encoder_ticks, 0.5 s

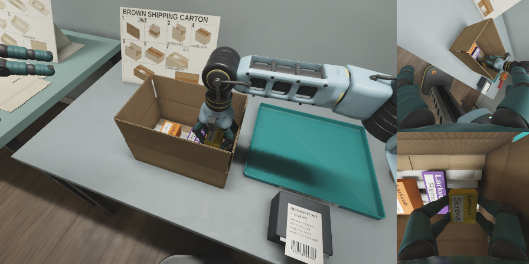R joints 90 26 -91 99 -90 89 3, 445 -46 118, 0 0 -100, -34 -94 0, 39, tips 19 -27 130, 19 28 131, -19 28 131, -19 -27 131. L joints 134 97 -96 123 -59 91 -32, 371 301 330, 33 -47 -82, 28 -78 56, 112, tips 19 87 118, 19 -86 119, -19 -88 118, -19 88 118. Torso joints 614. Base. Head 0 52. Camera 128 1 548, 62 0 -79, 0 -100 0
3075,2341,1014,3176,1024,3064,2084,39,19,-27,130,19,28,131,-19,28,131,-19,-27,131,3568,3147,952,3443,1375,3078,1686,112,19,87,118,19,-86,119,-19,-88,118,-19,88,118,614,0,0,2048,2047,2636

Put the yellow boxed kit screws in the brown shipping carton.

3005,2337,962,3165,948,2990,2085,24,19,-16,128,19,11,126,-19,11,126,-19,-11,126,3568,3147,952,3444,1375,3078,1686,112,19,87,118,19,-88,118,-19,-88,118,-19,88,118,614,0,0,2048,2047,2636
